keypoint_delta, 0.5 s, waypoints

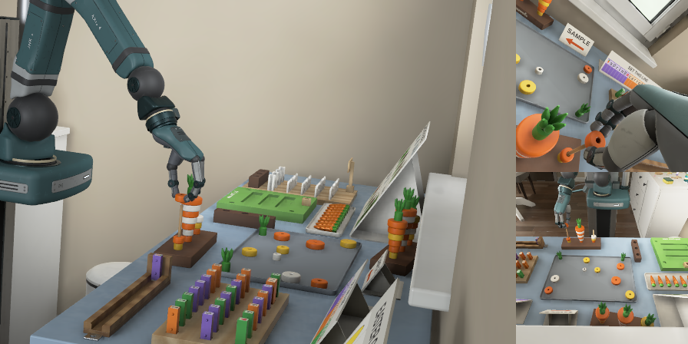R -116 373 1712, 0 100 0, 80 0 -60, 21, tips 15 28 124, 24 62 125, 7 65 125. Base. Camera 515, 2 18 98, 100 -10 0

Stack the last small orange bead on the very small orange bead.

R501508500512501490487500508t501508498i499496499m500496499
